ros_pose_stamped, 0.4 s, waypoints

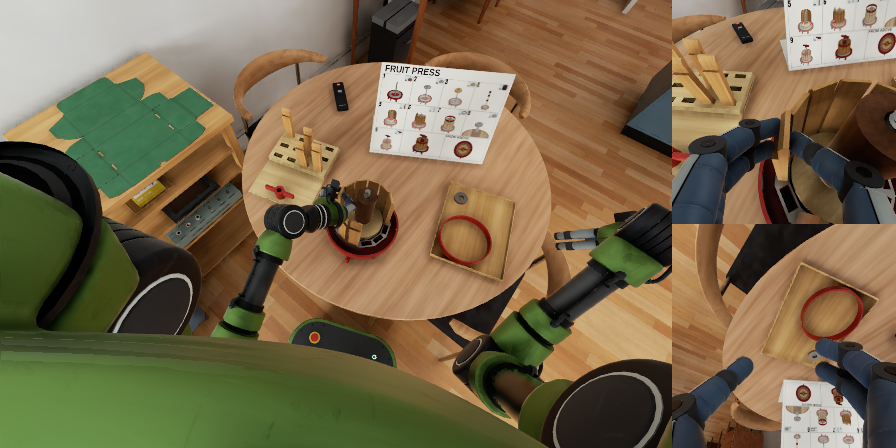R 491 -440 1000, 30 12 -95, -38 93 0, 55, tips 0 -36 145, 12 36 147, -12 35 147. L 495 126 919, 81 -2 -59, -8 -99 -8, 5, tips 0 10 144, 12 -9 145, -12 -13 146. Base. Camera 91 17 1619, 41 12 -90, 29 -96 0
right_pose: {position: {x: 0.4914, y: -0.4396, z: 0.9998}, orientation: {x: -0.189, y: 0.968, z: 0.032, w: 0.161}}
right_gripper: {position: 0.0547}
right_thumb: {thumb_x: 0.0000, thumb_y: -0.0362, thumb_z: 0.1451}
right_index: {index_x: 0.0115, index_y: 0.0358, index_z: 0.1469}
right_middle: {middle_x: -0.0115, middle_y: 0.0354, middle_z: 0.1468}
left_pose: {position: {x: 0.4955, y: 0.1261, z: 0.9191}, orientation: {x: -0.890, y: 0.052, z: -0.453, w: 0.018}}
left_gripper: {position: 0.0046}
left_thumb: {thumb_x: 0.0000, thumb_y: 0.0103, thumb_z: 0.1438}
left_index: {index_x: 0.0115, index_y: -0.0093, index_z: 0.1450}
left_middle: {middle_x: -0.0115, middle_y: -0.0134, middle_z: 0.1458}
base: {forward: 0.0000, left: 0.0000, turn_left: 0.000}

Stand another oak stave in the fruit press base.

right_pose: {position: {x: 0.4915, y: -0.4396, z: 0.9998}, orientation: {x: -0.189, y: 0.968, z: 0.032, w: 0.161}}
right_gripper: {position: 0.0549}
right_thumb: {thumb_x: 0.0000, thumb_y: -0.0369, thumb_z: 0.1451}
right_index: {index_x: 0.0115, index_y: 0.0357, index_z: 0.1470}
right_middle: {middle_x: -0.0115, middle_y: 0.0353, middle_z: 0.1469}
left_pose: {position: {x: 0.4950, y: 0.1266, z: 0.9083}, orientation: {x: -0.890, y: 0.052, z: -0.453, w: 0.018}}
left_gripper: {position: 0.0000}
left_thumb: {thumb_x: 0.0000, thumb_y: -0.0134, thumb_z: 0.1311}
left_index: {index_x: 0.0115, index_y: 0.0080, index_z: 0.1367}
left_middle: {middle_x: -0.0115, middle_y: 0.0134, middle_z: 0.1310}
base: {forward: -0.0002, left: -0.0001, turn_left: 0.000}
